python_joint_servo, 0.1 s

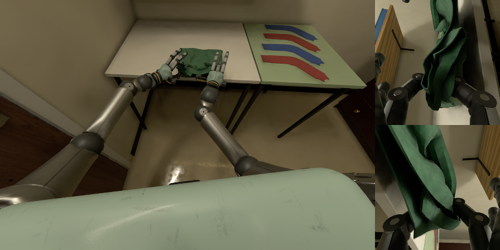R joints 19 5 -31 96 58 -26 -9, 720 -243 819, 90 -42 -7, 7 -2 100, 1, tips 0 -9 146, 23 77 145, 0 10 147, -23 82 144. L joints 44 17 -39 69 -31 10 38, 755 -50 820, 53 -84 -5, -7 2 -100, 4, tips 0 14 146, 23 -78 145, 0 -7 147, -23 -78 145. Torso joints 553. Base. Head -6 59. Camera 123 -7 1264, 51 -6 -86, -11 -99 0
right.servo_j([0.325, 0.094, -0.536, 1.667, 1.009, -0.457, -0.156])
right.gripper.move(0.001)
right.move_thumb(0.000, -0.009, 0.146)
right.move_index(0.023, 0.077, 0.145)
right.move_middle(0.000, 0.010, 0.147)
right.move_ring(-0.023, 0.082, 0.144)
left.servo_j([0.762, 0.297, -0.681, 1.199, -0.532, 0.180, 0.669])
left.gripper.move(0.004)
left.move_thumb(0.000, 0.014, 0.146)
left.move_index(0.023, -0.078, 0.145)
left.move_middle(0.000, -0.007, 0.147)
left.move_ring(-0.023, -0.078, 0.145)
torso.move(0.553)
base.move(0.000, 0.000, 0.000)
head.move(-0.110, 1.026)

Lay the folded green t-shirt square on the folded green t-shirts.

right.servo_j([0.319, 0.094, -0.536, 1.659, 1.005, -0.448, -0.145])
right.gripper.move(0.000)
right.move_thumb(0.000, 0.025, 0.122)
right.move_middle(0.000, -0.037, 0.110)
left.servo_j([0.762, 0.298, -0.691, 1.190, -0.523, 0.190, 0.666])
left.gripper.move(0.000)
left.move_thumb(0.000, -0.021, 0.123)
left.move_middle(0.000, 0.039, 0.109)
torso.move(0.572)
